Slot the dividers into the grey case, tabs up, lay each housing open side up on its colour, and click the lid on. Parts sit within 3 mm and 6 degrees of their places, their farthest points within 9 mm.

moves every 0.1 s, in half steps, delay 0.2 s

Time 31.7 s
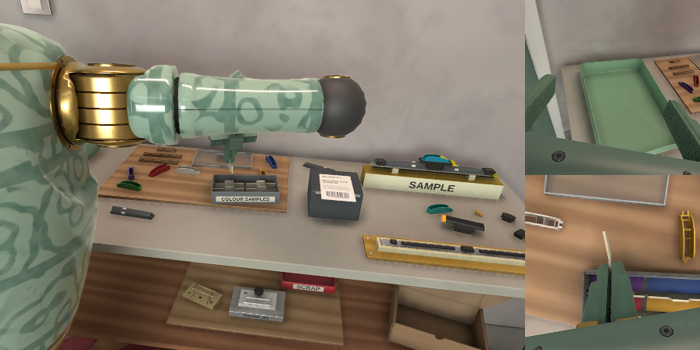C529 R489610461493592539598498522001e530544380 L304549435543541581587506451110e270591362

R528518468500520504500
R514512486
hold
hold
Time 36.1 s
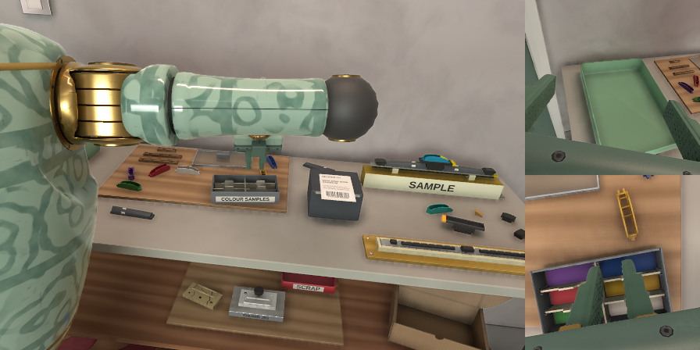C529 R504612464496592538599499511021e530544379 L304549435542541581587506451110e270591362

R508514508
hold
hold
hold
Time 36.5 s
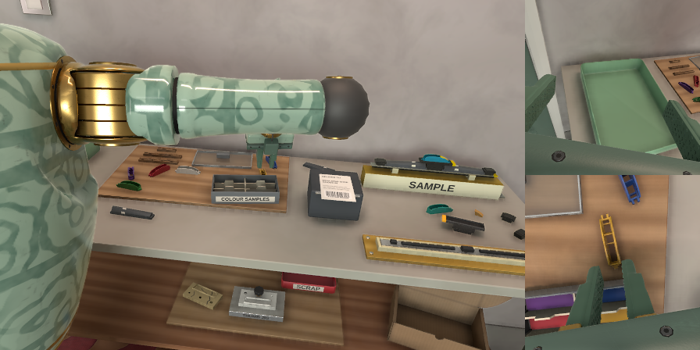C529 R508615469496593536599499513021e530545383 L304549435542541581587506451110e270591362

R500518502
R500536506
R498540506
R498536502
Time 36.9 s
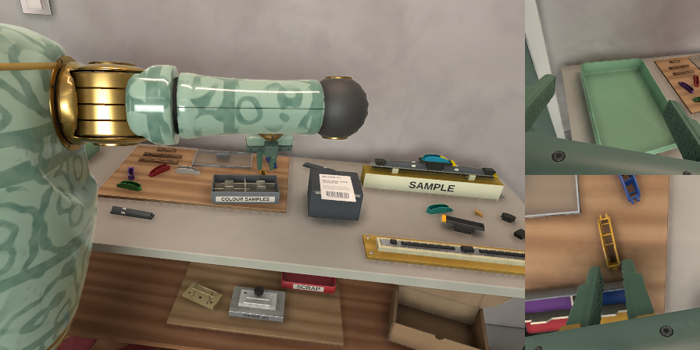C529 R508619470496593536599499513021e530546384 L304549435542541581587506451110e270591362

R500528498
R500518498
R500508500
R500502500500500500492
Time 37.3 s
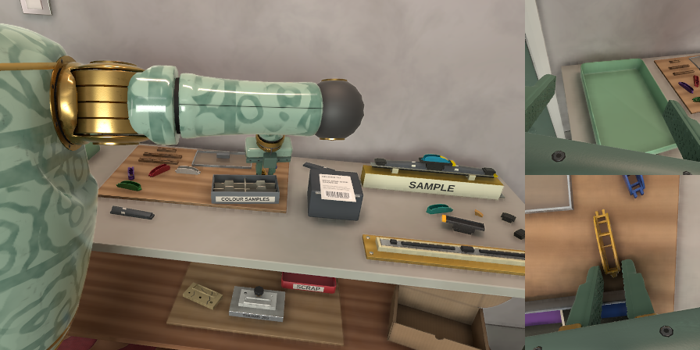C529 R508625470496593536599499513021e529547386 L304549435542541581587506451110e270591362

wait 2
R500500500500500500497
R500496500
R500478500
R500456500500502502500
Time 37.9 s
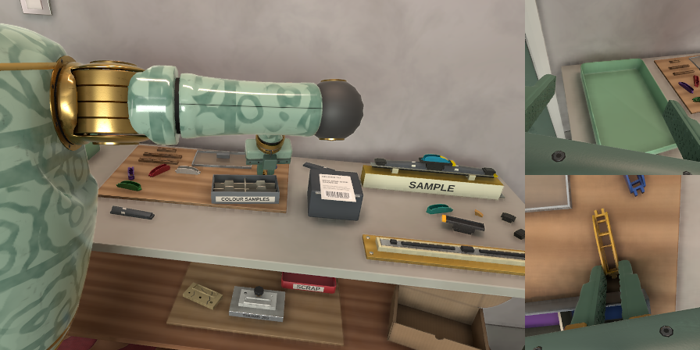C529 R508626470496593536599499513015e529547386 L304549435542541581587506451110e270591362

R498438492496516506500
R494432486490534510500
R490450482486548512500
R490476478486558512500
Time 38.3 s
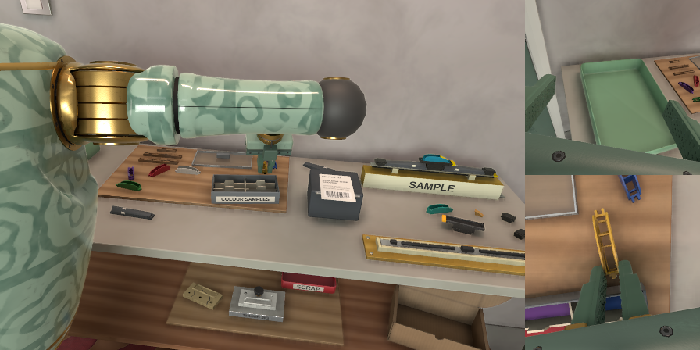C529 R508615469497594535600502504015e530545383 L304549435542541581587506451110e270591362

R490490476486562512500
R490494476484562512500
R488496476484564510500
R488496476486564506500
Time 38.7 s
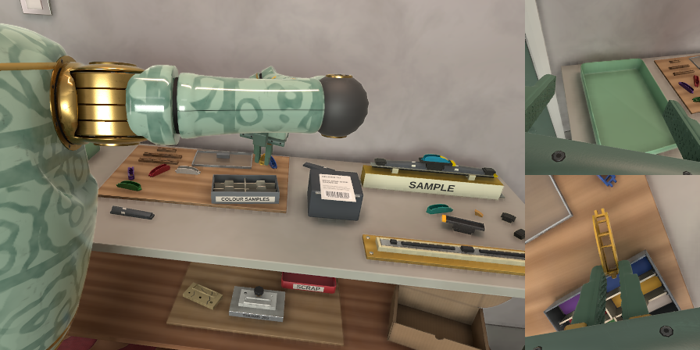C529 R506610465500597526592510462015e530545384 L304549435542541581587506451110e270591362

R488494476488564506500
R490494476488564504500
R490496476488564502500
R490496478490562502500
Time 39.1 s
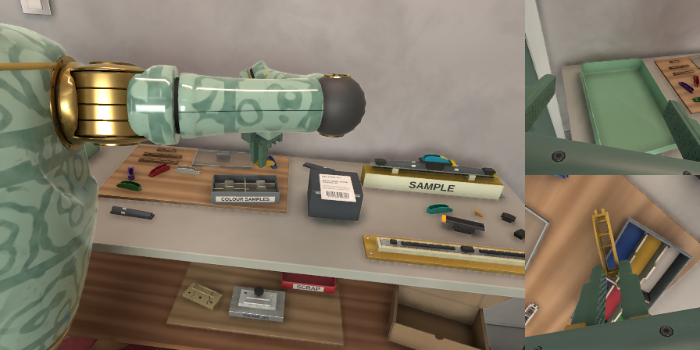C529 R503609459505599515562509422015e529545386 L304549435542541581587506451110e270591362

R490498480492560500500
R492504480492554498500
R494510484494538498500
R496514490496524498500
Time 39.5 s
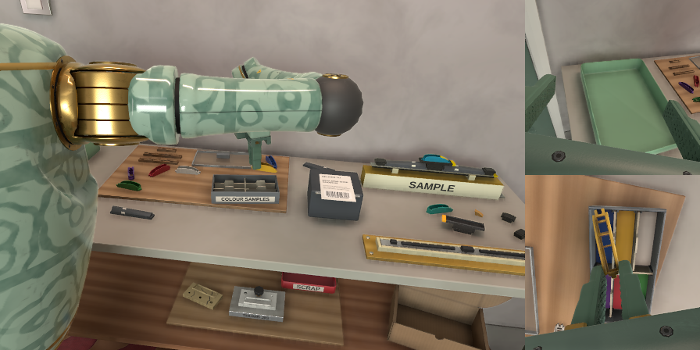C529 R501609455508600505521504402015e529546389 L304549435542541581587506451110e270591362

R496510494
R498504498
R500500500500500500500
hold
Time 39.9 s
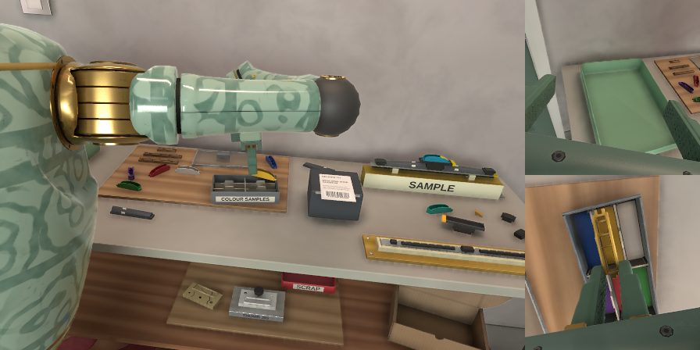C529 R500611453510599502506501400015e529547390 L304549435542541581587506451110e270591362

R500502500
R500510498
R500520498500502502500
R500526500
R500528500
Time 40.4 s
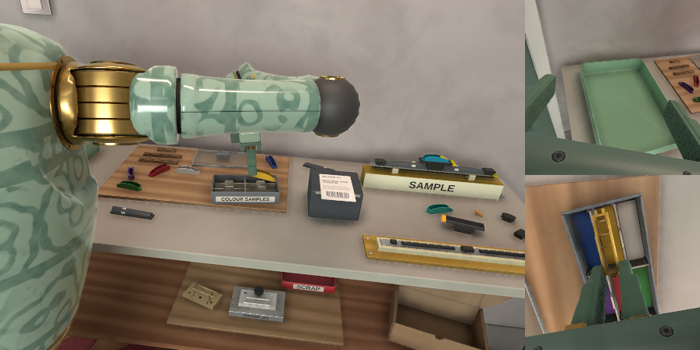C529 R500613453510600501506501400015e528547390 L304549435542541581587506451110e270591362

R500526500
R500524498
R500518498
R500512500
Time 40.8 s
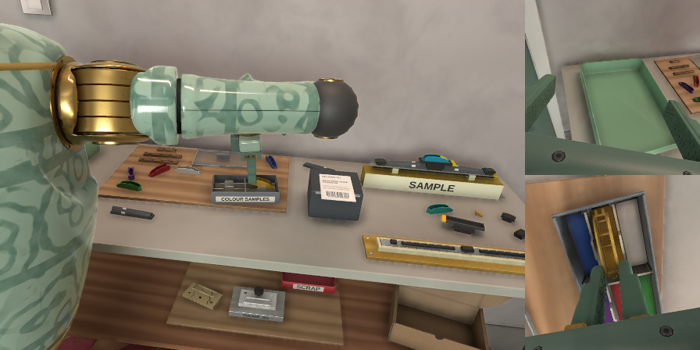C529 R500619453509600501505501400015e528549391 L304549435542541581587506451110e270591362

hold
hold
R500502498
hold
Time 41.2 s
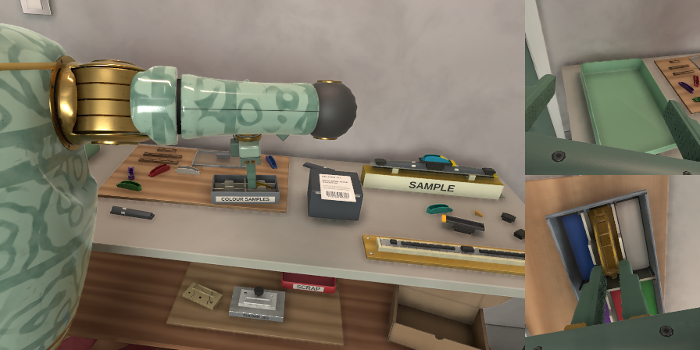C529 R500621453510600501505501400015e528549391 L304549435542541581587506451110e270591362

R500500500500500500510
R500500500500502500504
R500496500
R498476500500498500500
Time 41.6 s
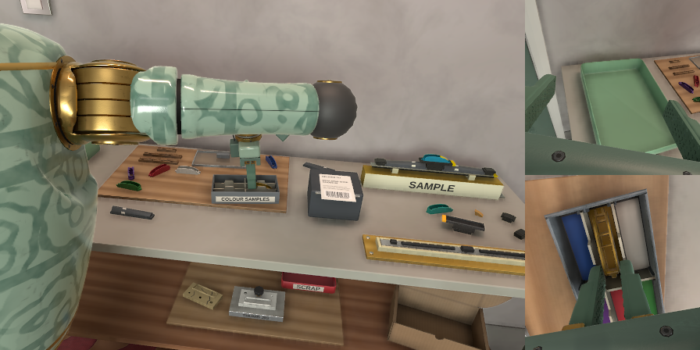C529 R500621453510600501505501400025e528549391 L304549435542541581587506451110e270591362

R488458502500494500500
R458454510504484498500
R426462518506474494506
R404478522506466492500
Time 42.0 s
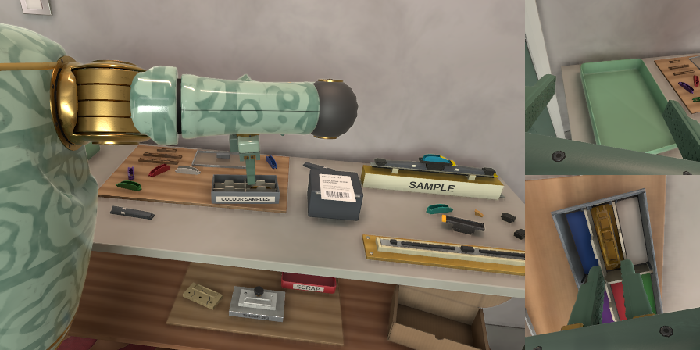C529 R498615454510599502508501400019e528548392 L304549435542541581587506451110e270591362

R396490526508462492500
R396498526508462492500
R396500526508462490500e450516586
R394500524506462488500
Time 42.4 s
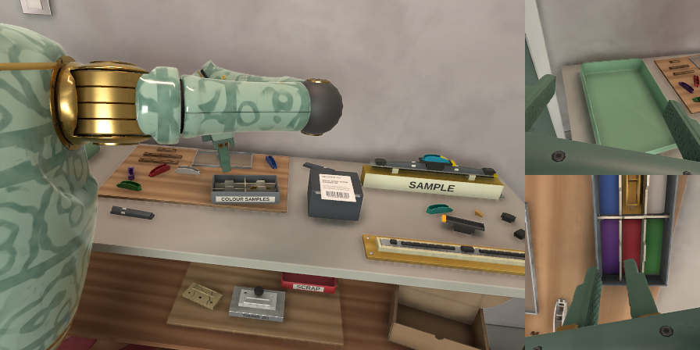C529 R477611459514598511533505406025e521553407 L304549435542541581587506451110e270591362

R394498526506462488500
R396500526506464488500
R398502524506464486500e418484582
R402504522506466486500e412464578
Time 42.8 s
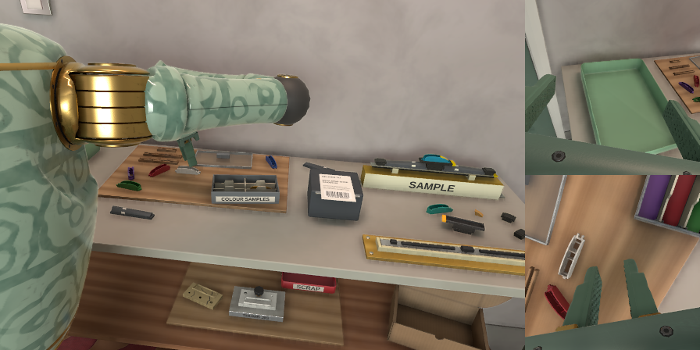C529 R454611465518596520558505419025e507555426 L304549435542541581587506451110e270591362

R414508522504470488500e416460564
R440516516502478492500e440478540
R466518508502488496500e462492522
R486514502e484498508
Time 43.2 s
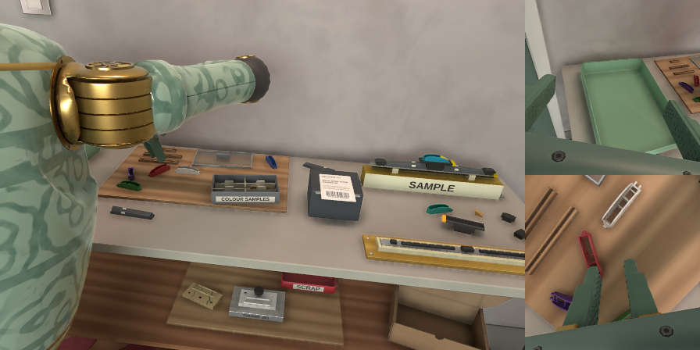C529 R434613470523593527576501435025e490549440 L304549435542541581587506451110e270591362

R496504500500498500500
hold
hold
R502510504500500502500
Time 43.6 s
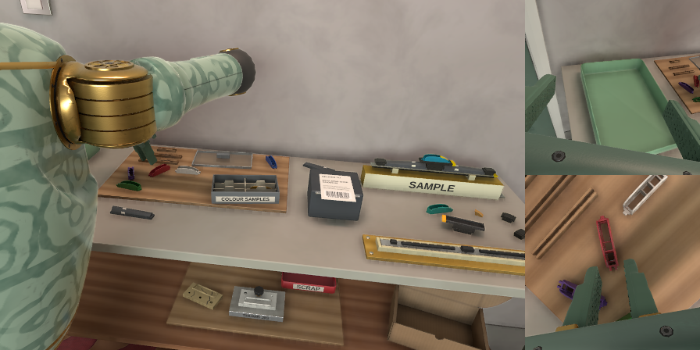C529 R431615471523593529579500438025e487548441 L304549435542541581587506451110e270591361

R502518508
R500522506500502502500
R500524502e496506502
R500528500e494502504
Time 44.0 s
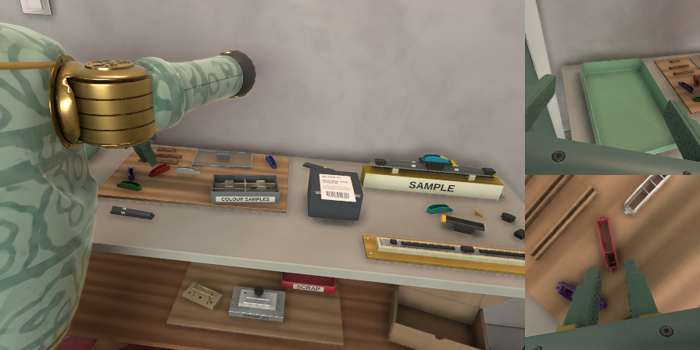C529 R431618472522593529579500438025e487550441 L304549435542541581587506451110e270591361

R500532500e494508502
R500528498
R500518498
R500508500
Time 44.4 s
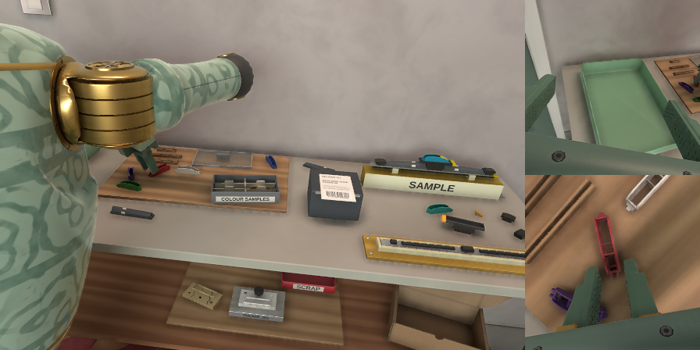C529 R431625472522593528578500438025e486552441 L304549435542541581587506451110e270591362

R500502500500500500488
hold
hold
R502500500500500500497
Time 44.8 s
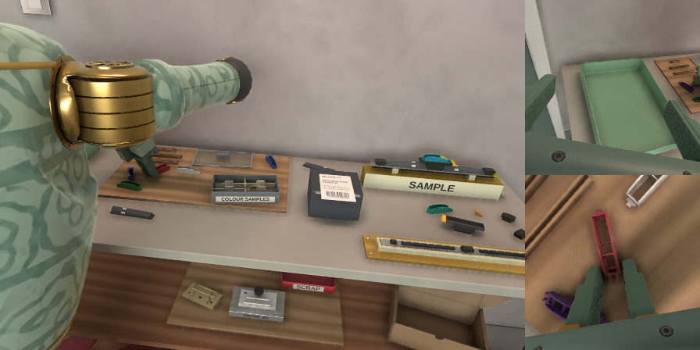C529 R431627472522593528578500438015e486553441 L304549435542541581587506451110e270591362

R502496500
R500476500
R502454498500496500500
R518436492494482498500
R536430488488466494500
